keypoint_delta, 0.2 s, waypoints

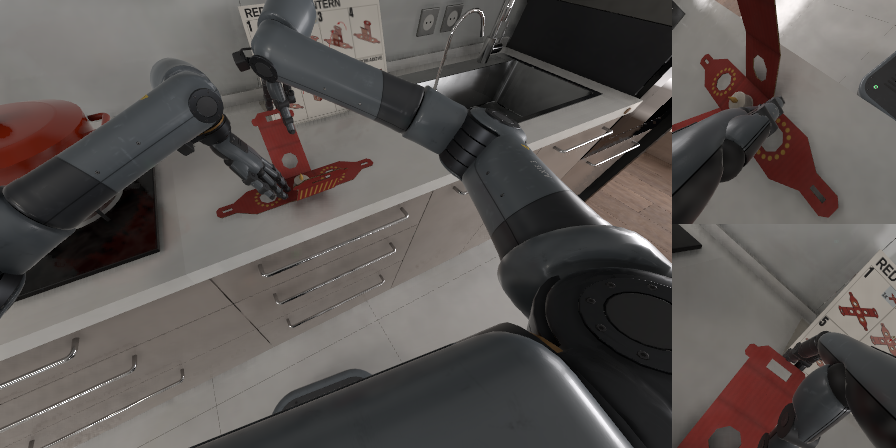R -128 310 558, 4 100 -5, -46 6 89, 96, tips 17 -13 122, 29 107 123, 6 107 125, -13 40 67. L -214 392 386, -39 92 -11, -87 -40 -27, 28, tips 57 -103 74, 33 -141 99, 6 -154 100, -22 -144 97. Base. Camera 1296, 0 79 61, 100 0 0

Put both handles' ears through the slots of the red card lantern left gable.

R521472462503497496503502495t500499500i500499501m500500500r500500500 L503507502498497496489496493i500498497m500503504r500500501 B500500500
